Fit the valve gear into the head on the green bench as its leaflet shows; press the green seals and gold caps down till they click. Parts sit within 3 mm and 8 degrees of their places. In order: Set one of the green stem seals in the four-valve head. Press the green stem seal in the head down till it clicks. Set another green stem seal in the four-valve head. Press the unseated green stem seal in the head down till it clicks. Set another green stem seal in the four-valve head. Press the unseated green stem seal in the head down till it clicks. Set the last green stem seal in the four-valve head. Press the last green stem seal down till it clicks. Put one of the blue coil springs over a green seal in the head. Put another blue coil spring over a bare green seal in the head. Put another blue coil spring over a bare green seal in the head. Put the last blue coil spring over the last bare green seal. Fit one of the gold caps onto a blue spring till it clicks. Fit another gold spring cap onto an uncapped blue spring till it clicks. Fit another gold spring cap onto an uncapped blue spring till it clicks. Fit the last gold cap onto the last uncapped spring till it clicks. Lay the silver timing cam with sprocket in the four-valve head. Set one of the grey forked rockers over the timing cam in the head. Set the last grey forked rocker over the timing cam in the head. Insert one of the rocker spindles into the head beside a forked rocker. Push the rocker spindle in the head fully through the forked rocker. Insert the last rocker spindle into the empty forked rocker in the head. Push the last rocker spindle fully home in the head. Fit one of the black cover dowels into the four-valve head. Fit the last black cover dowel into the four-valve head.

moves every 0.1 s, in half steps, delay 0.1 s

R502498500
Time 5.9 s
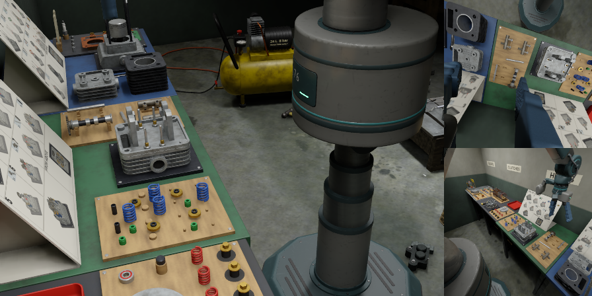C531 R429589550500600500527500404090e512478559

B500505500
B501518500
B502531500
B502537500
R504496494 B502531500
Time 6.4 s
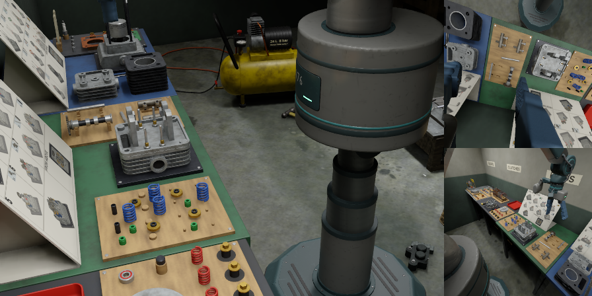C531 R431590541500600500527500404090e514478552

B501516500
hold
hold
hold
hold
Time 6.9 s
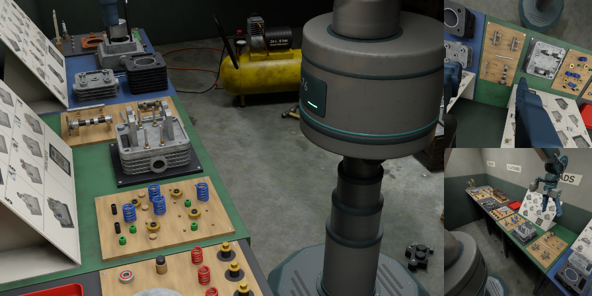C531 R432589536500600500527500404090e515478545

hold
hold
hold
R505498476498496500460
R509498446496492500460
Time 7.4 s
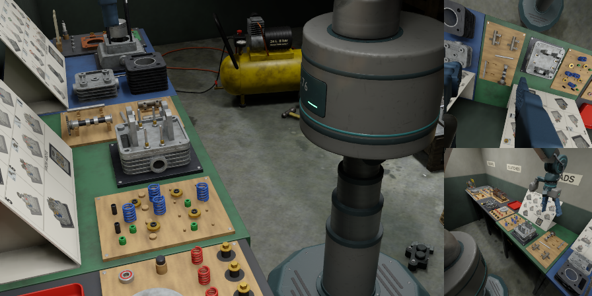C531 R432589535500600500528500404090e515478545

R513496417492488498460
R516496399490484495460
R518496389490484495466
R518498387490484497500
R518496387488482497500
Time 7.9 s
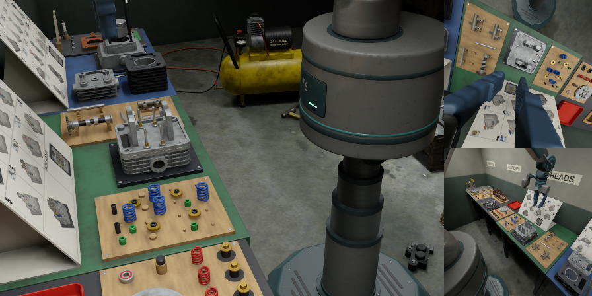C531 R436589511503600493539493408016e515479537

R518496387488482495500
R518496387488484493500
R516498387490484493500
R516498387490482493500
R516496387488482495500
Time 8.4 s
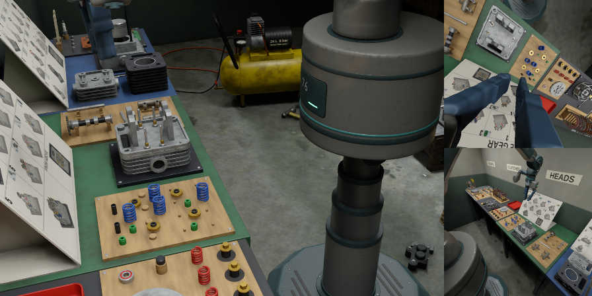C531 R440589481510599486553483417016e514483525

R518496389488484495500
R520496391490484493500
R518496391490482493500
R516496391490482493500
R516496395490484493500
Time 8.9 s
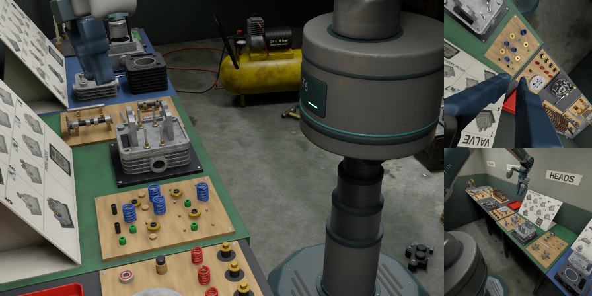C531 R445589451518596481564473428016e510492512

R515496403490486493500
R512496425492488494500
R511496449494492496500
R505496476
hold
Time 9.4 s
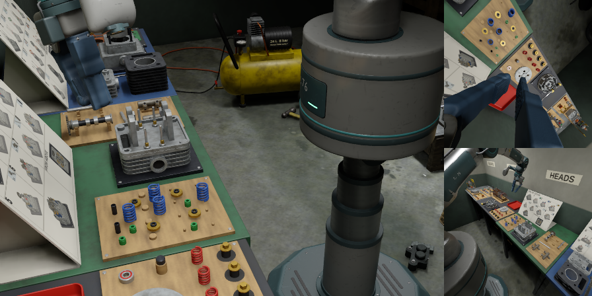C531 R448589429525594478570466437016e507505500

R502498504498500500500
R502498504
hold
R502502504
R502510504e496522498
